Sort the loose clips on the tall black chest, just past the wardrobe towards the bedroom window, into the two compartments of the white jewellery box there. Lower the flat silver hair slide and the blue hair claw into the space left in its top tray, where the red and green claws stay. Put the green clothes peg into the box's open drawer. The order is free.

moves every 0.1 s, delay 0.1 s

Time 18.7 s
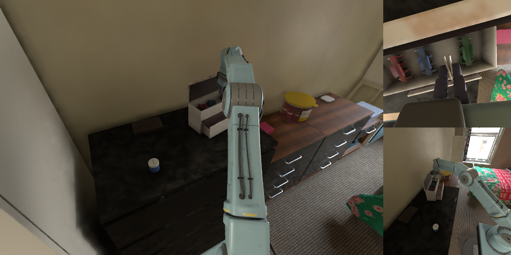C540 R532612458492594533581487557009e529566360

hold
hold
R498509499
R496519499
R496526500
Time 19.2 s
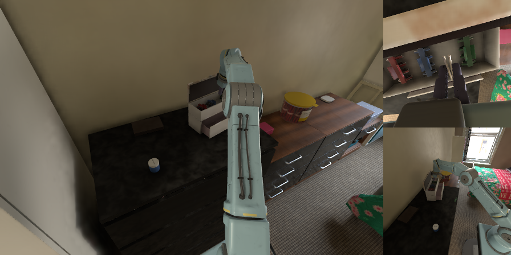C540 R531616458493594533581486557009e529566360

R498527501
R499522501
R499516501
R499508500
R500502500500500500510
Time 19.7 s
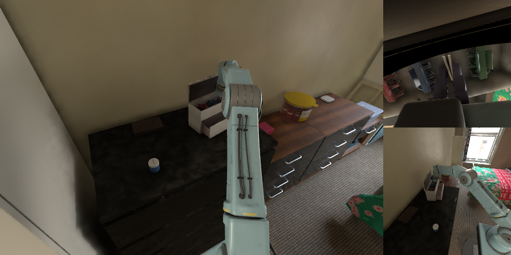C540 R530626459493594533581487557009e529567361

R500499500500500500508
hold
hold
hold
hold
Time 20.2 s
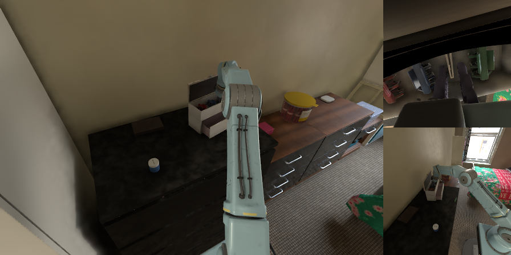C540 R530626459493594533581487557017e529567361

R501489499
R502476498
R502467498500500499500
R502467497499499498500
R502475496498496496500
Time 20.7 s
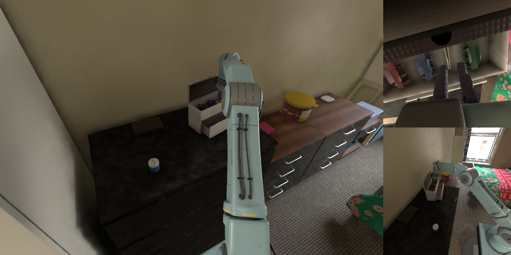C540 R531614457494594532580486558017e528565359

R503484493497493493500
R503490486495490490500
R502492479494489488511
R503495473494488487500
R503500470494488487500
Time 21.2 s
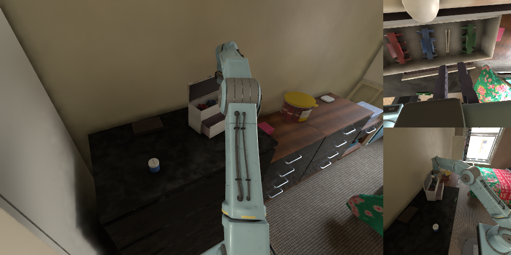C540 R532608450505597525567478571020e525561357

R502504466494488488500
R502506465494488488500
R503509464494488487500
R502511465494488488500
R502512464494488488500
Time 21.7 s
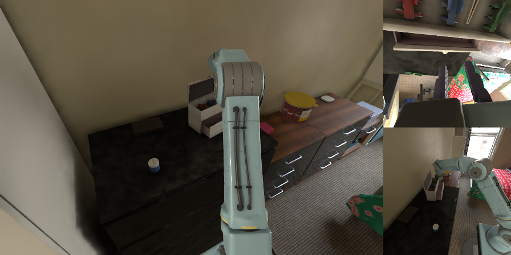C540 R534612430525595517541474588028e519544342

R502513464494488488500
R502515464494488488500
R502516464494488487500
R501516465494488487500
R501517465493488488500
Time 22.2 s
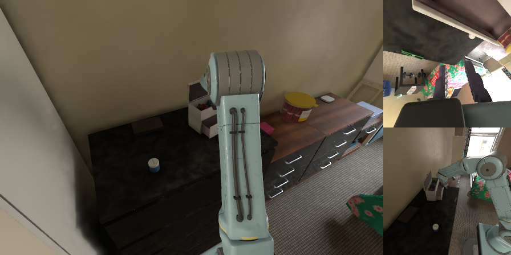C540 R535619412541590514517477596028e515537333

R502518466493488488500
R502518466494488488500
R501518467495488488500
R501518468494488488500
R501518470494488488500
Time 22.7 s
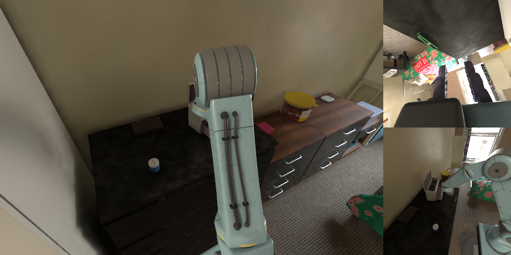C540 R535629393557580516490488599028e508533325

R501517473495489488500
R501513480496490490500
R501507488497493493500
R500503494498497496500
R500501498499499499500
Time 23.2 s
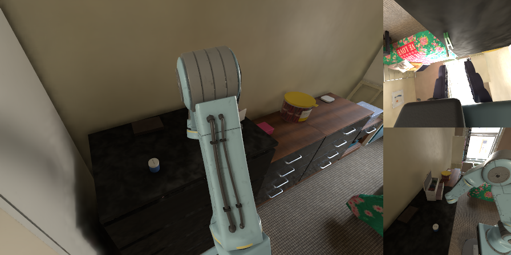C540 R536636382568571521471500596028e500533324

hold
hold
R503508502
R506517503
R509525504
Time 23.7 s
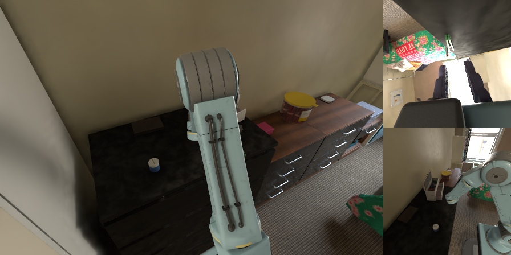C540 R537640383568571520471500596028e500535327

R509527503
R506524502e498515519
R502517501
R500508500
hold
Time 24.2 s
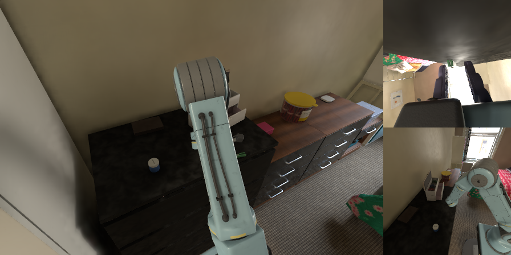C540 R540650383568571520471500596028e498541335

R500500500
hold
R500500500500500500472
R500500500
hold
hold
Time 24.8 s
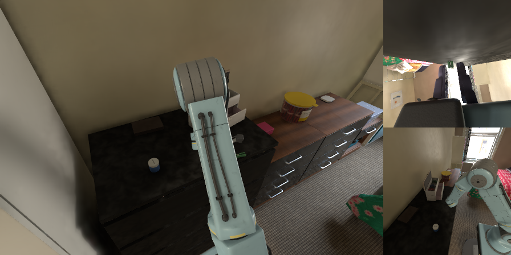C540 R540650384568571520471500596013e498542335

hold
hold
R500498500
R499489502500499502500
R499478505500498505500
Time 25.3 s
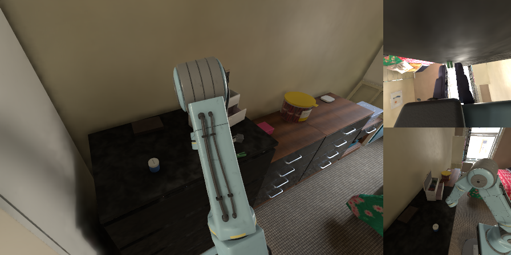C540 R539648384567572521470500596013e499540334

R498468513499497510500
R497462522499495514500
R496461530499493516500
R496462534498492516500
R498465537497492516500
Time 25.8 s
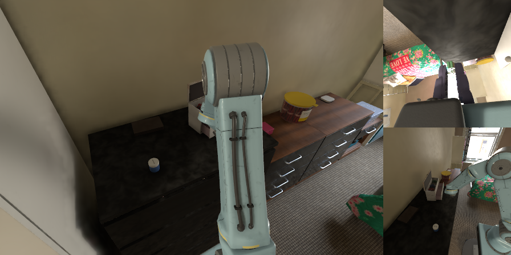C540 R538631395548584525463494593013e512531324

R499469540497492517500
R500474542498491517500
R501478543497490516500
R504485544497490516500
R507491546497490516500
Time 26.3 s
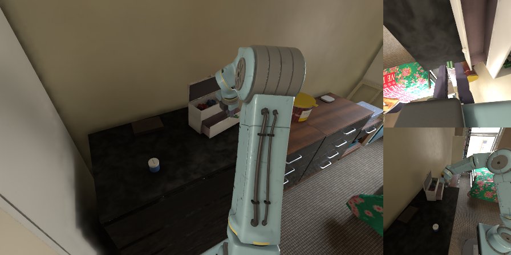C540 R538615419513596526450484585013e531535330

R510500545496490515500
R510508542496490514500
R509512531497491512500
R507512519498493509500
R503507508
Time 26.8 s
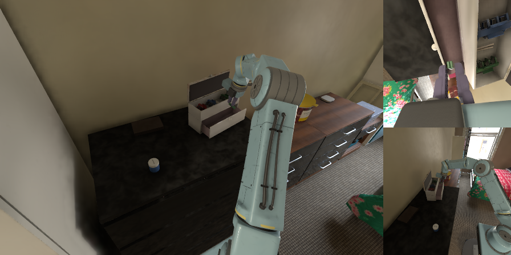C540 R543617438486597520441476577013e545554347

R500503502499499501500
hold
hold
R501508502
R501517504
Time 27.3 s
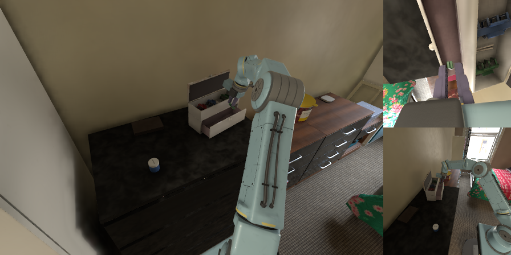C540 R543618439485597519441476577013e545555348

R499524505
R497527506
R496526505
R496523505
R497517503
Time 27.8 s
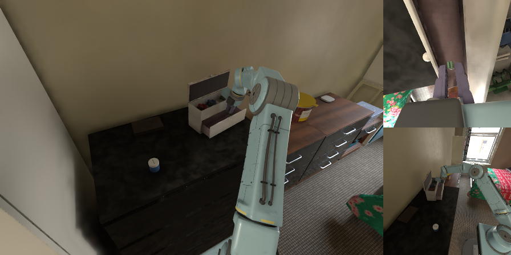C540 R542633442485597519441476577013e546561353

R498513502
R499507501
hold
hold
hold
R500500500500500500510
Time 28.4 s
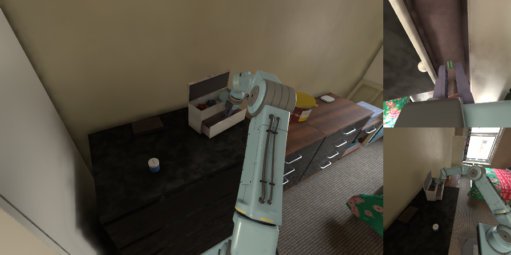C540 R542636442485597519441476577013e546563354

R500500500500500500504
hold
hold
R501493499
R503482497
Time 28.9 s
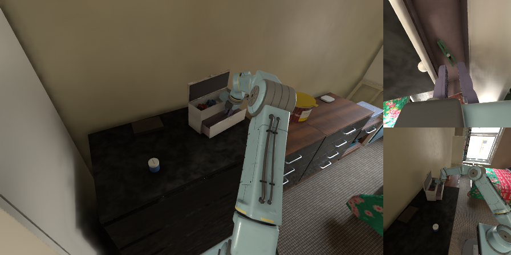C540 R542635442485597519441476577017e546562354

R505468493
R507457490
R511454485
R516456480
R517463479500500500540
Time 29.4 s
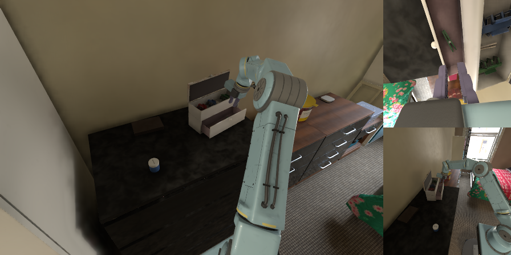C540 R547614435485597519441476577017e547552345

R514473482500500500540
R509485488500500500540
R505494495500500500540
R501498499499500500532
hold
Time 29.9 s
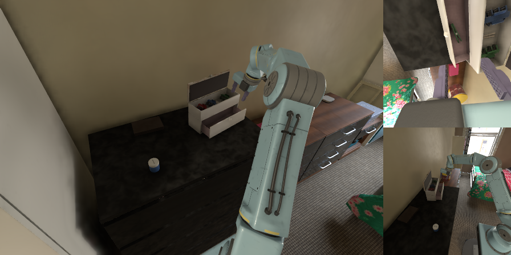C540 R551605430485597520441475577061e548546339

hold
hold
hold
hold
hold
